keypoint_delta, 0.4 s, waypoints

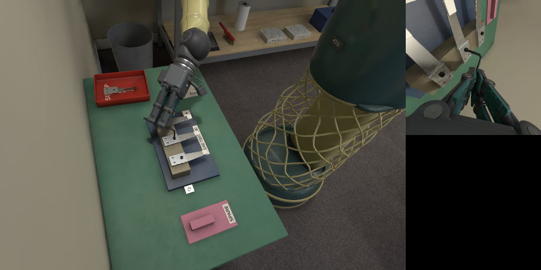R -64 507 398, -37 49 -79, -18 -87 -46, 3. Camera 605, 9 81 57, 99 -11 0

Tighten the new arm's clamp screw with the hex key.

R500503500499496498501504502
